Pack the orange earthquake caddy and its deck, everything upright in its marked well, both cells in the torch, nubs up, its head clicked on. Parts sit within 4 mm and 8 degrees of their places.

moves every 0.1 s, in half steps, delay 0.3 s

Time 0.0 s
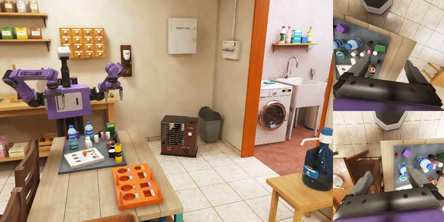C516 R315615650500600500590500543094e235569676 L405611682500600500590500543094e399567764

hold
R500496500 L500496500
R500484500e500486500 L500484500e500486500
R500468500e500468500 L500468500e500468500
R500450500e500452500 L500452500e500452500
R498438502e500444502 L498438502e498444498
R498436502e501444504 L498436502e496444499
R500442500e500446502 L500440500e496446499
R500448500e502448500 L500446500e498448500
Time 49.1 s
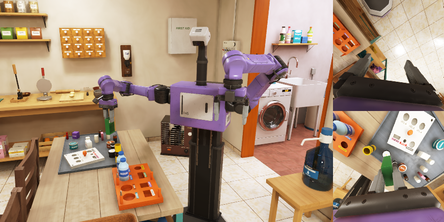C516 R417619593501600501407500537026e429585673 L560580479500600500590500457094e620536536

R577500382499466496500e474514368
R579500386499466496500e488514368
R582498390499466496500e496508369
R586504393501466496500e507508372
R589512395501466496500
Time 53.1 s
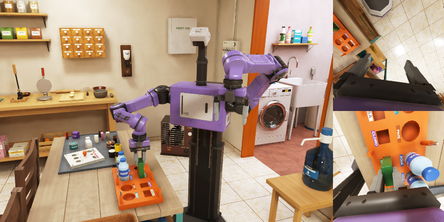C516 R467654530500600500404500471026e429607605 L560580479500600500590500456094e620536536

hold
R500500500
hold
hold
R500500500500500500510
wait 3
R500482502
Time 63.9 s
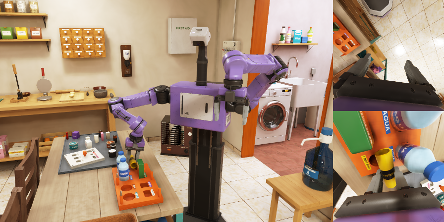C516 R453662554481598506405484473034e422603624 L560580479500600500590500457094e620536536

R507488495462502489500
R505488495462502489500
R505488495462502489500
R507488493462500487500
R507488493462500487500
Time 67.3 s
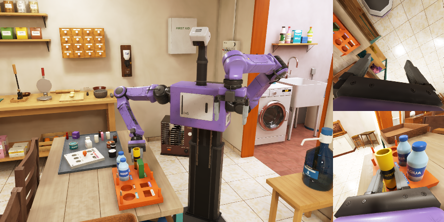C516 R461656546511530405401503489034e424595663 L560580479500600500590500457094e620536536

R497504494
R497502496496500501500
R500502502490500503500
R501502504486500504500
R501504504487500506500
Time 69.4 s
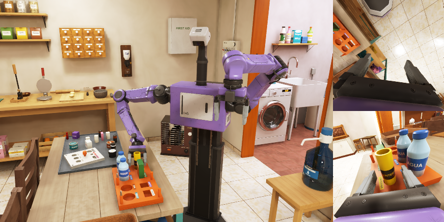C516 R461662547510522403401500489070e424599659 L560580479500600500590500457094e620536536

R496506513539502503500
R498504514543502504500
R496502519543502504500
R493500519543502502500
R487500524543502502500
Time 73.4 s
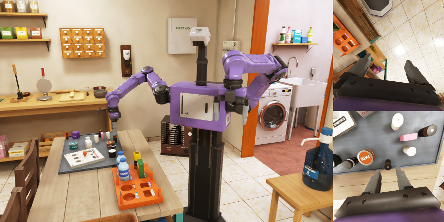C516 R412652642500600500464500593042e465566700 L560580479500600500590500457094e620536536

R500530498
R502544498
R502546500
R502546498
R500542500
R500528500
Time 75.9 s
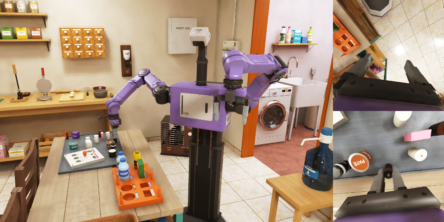C516 R412663642500600500464500593025e460569699 L560580479500600500590500457094e620536536

R510408410e465494481
R513426389e439504470
R518442378e422512458
R525458373e412522449
R533470370e407530440
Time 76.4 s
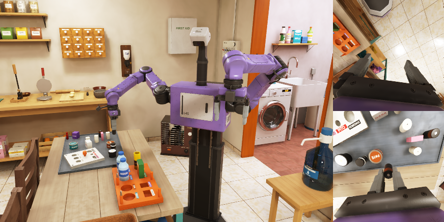C516 R413644633500600500464500593024e461565698 L560580479500600500590500457094e620536536

R539478370e403542428
R543486371e401560415
R549492374502500498500e402580404
R556496375504500497500e406594388
R564498378
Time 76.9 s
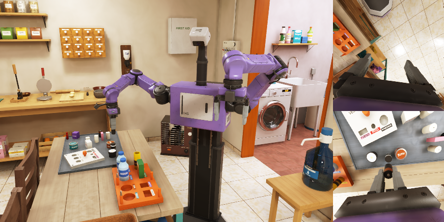C516 R418635609500600501463499593024e442570686 L560580479500600500590500457094e620536536

R570498379504500499500
R577500384506500499500
R582500388506500499500
R588500393506500497500
R591500397504500497500
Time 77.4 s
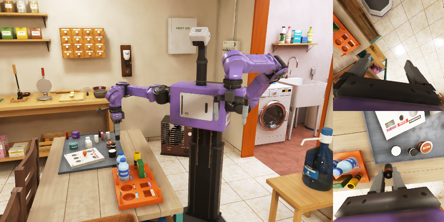C516 R429634583501600503464498593024e424587662 L560580479500600500590500457094e620536536

R592502407504500497500
R588504417504500499500
R574506433504500497500
R554510452506500497500
R534510471
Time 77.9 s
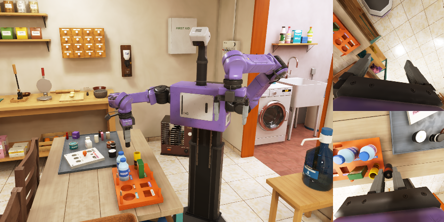C516 R449634558503600508464494593024e420598631 L560580479500600500590500457094e620536536

R516508488
hold
hold
hold
hold
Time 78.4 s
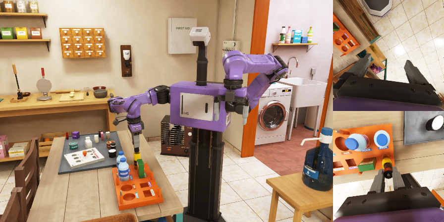C516 R460636548504599511464491593024e423600616 L560580479500600500590500457094e620536536

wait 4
R500504498
R500508498
R500510498
R500508500
R500506498
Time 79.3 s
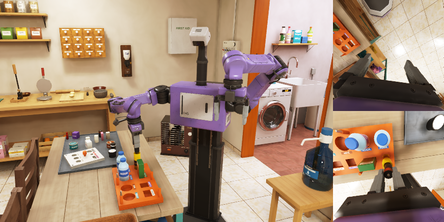C516 R460636548504599511464491593024e423600616 L560580479500600500590500457094e620536536

R499504496
R500502498494500503500
R500502500488500504500
R501502504483500506500
R503504506483500506500
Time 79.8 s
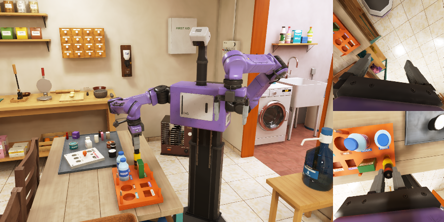C516 R460638547504599511464491593024e423601616 L560580479500600500590500457094e620536536

R503512506
R503520506
R500528502498500500500e503522508
R500530502
R500528500
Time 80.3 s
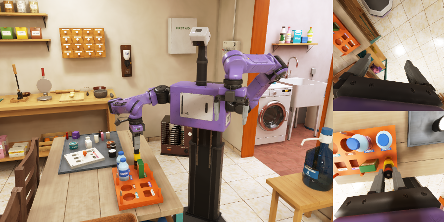C516 R460639548500600502464498593024e422603620 L560580479500600500590500457094e620536536

R500524502
R500516502
hold
hold
hold
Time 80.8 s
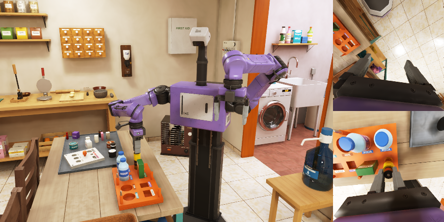C516 R461645548500600500464500593024e423607621 L560580479500600500590500457094e620536536

hold
R500500500500500500511
hold
hold
hold
R489492510
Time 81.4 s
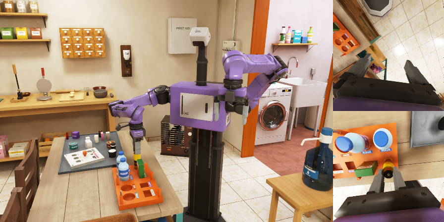C516 R461646548500600500464500593035e423607621 L560580479500600500590500457094e620536536

R471478524
R444472546500500500503
R422478567
R408488583
R404496592
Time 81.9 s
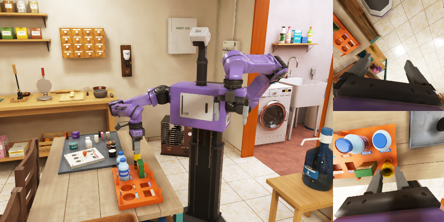C516 R459645549500600500464500593035e422606623 L560580479500600500590500457094e620536536

R404498594
R406498596
R408498597
R411498601
R413500605
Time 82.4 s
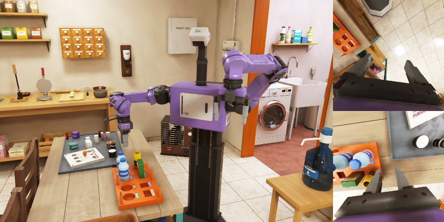C516 R440642566500600500464500593038e420597647 L560580479500600500590500456094e620536536

R416500606
R420500608
R422500610
R424500611
R427498613e561458562
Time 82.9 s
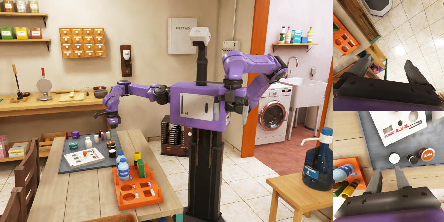C516 R421642587500600500464500593038e428582671 L560580479500600500590500457094e620536536

R431498614e560460554
R433498618e557466545
R438500620e554474541
R440500621e549480536
R444500621e547484532
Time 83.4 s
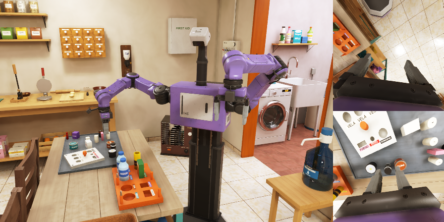C516 R405642611500600500464500593038e441573685 L560580479500600500590500457094e620536536

R446502622e542486527
R450506624e537488521
R453510626e531492518
R458520621500500500500e522498513
R463532614
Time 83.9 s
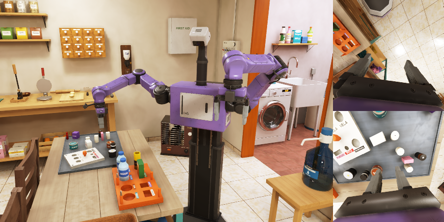C516 R392642636500600500464500593038e451569693 L560580479500600500590500457094e620536536

R472542591
R482546561
R492538531
hold
R500508502
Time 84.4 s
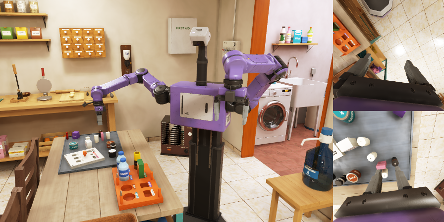C516 R383647661500600499464501593038e455569696 L560580479500600500590500457094e620536536

hold
hold
hold
hold
hold
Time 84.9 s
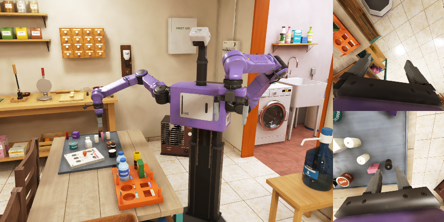C516 R382652665500600500464500593038e455571696 L560580479500600500590500457094e620536536

R500516500
R500530500
R500544500
R500546500
R500546500
R500542500
R500528500
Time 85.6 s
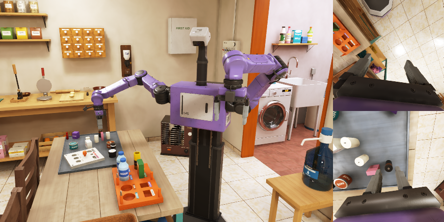C516 R382656665500600500464500593038e454572696 L560580479500600500590500457094e620536536

hold
hold
hold
hold
R500500500
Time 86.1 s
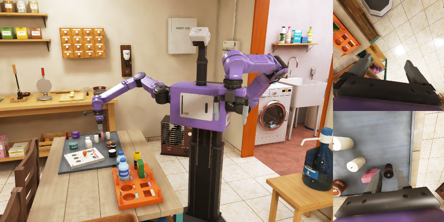C516 R382663665500600500464500593038e452575696 L560580479500600500590500457094e620536536

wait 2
R500500500500500500494
hold
R500500500500500500494
hold
R500500500500500500495
hold
R502482500500500500494
